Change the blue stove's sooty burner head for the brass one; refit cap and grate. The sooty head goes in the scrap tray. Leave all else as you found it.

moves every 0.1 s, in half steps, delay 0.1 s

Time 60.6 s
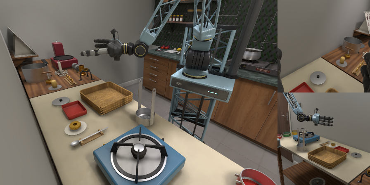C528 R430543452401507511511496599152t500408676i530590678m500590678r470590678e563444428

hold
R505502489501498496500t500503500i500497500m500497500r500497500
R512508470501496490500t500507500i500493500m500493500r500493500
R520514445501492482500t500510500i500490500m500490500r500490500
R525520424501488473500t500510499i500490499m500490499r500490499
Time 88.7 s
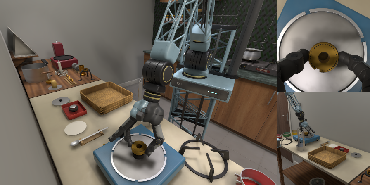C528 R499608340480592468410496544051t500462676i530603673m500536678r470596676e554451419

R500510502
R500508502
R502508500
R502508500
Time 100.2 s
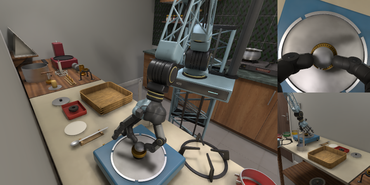C528 R499606340475591466418498557030t500471659i530595676m500524660r470596676e558450418

hold
R498498501
hold
hold
R500500500
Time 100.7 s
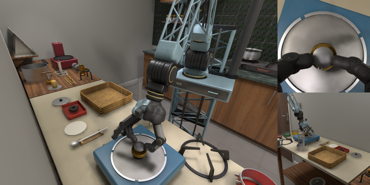C528 R499606340475591466418498557030t500471659i530595676m500524660r470596676e557450418

hold
R500502500
R500506502
R499510504
R497510503
R500510502
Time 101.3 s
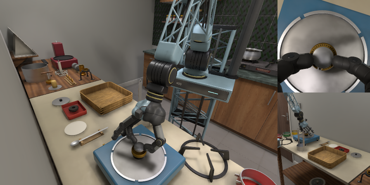C528 R499607340475591466418498557030t500471659i530595676m500524660r470596676e557450418

R500510500
R502510500
R500506500
hold
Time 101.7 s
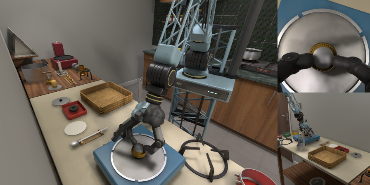C528 R498609341475591466418498557030t500471658i530595676m500525661r470596676e555451417

hold
Rt500508497m500488495
Rt500501499m500498499
R500502500t500499500m500501500
R500496500
R502480500t500498500m500502500
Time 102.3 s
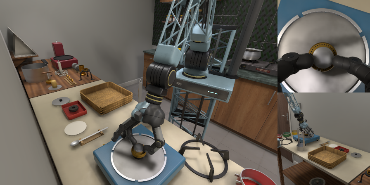C528 R498609341475591466418498557031t500471658i530595676m500525660r470596676e555451417

R502462500t500497500i500507497m500504500r500507496
R500452500t500494500i500517491m500506500r500516491
R498452500t500494500i500517490m500507500r500521487
R500470500t500496500i500515490
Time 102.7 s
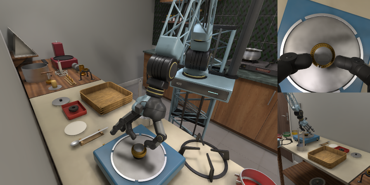C528 R499603341475591466418498557037t500468658i530602673m500528660r470602673e559448421

R500488500i500512491r500513490
Ri500511491r500509492
Rr500507494
hold
